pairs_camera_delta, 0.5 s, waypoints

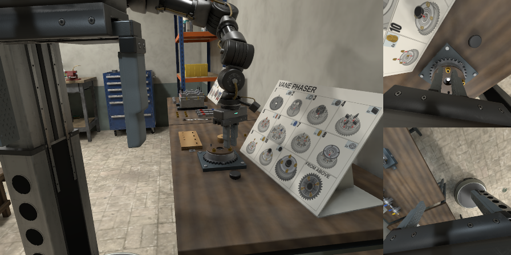R -106 3 208, 3 96 28, -99 0 10, 110. L 129 53 808, 3 96 27, -81 19 -56, 20. Base. Camera 352, -3 -96 -27

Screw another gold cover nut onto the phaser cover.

R: position x=+0 y=+0 z=+0 | L: position x=+3 y=-36 z=+65 rotation rx=-0.9 ry=-27.0 rz=-7.9 grip=+4 | base forward=+0 left=+0 turn_left=+0.0
